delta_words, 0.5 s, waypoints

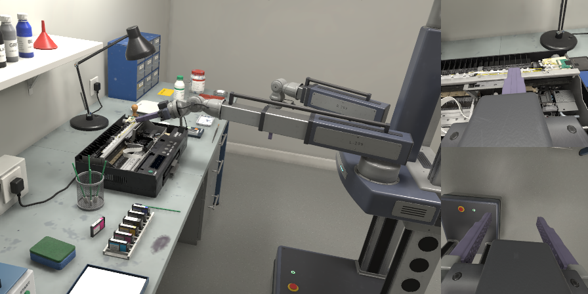R 326 721 1743, 0 100 0, 17 0 99, 80. L -250 582 1408, -90 42 15, 16 0 99, 0. Camera 1536, 5 43 90, 99 -11 0

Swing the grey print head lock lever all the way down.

R right 1 L right 43 down 13 near 7 tipnear 1 tipright 4
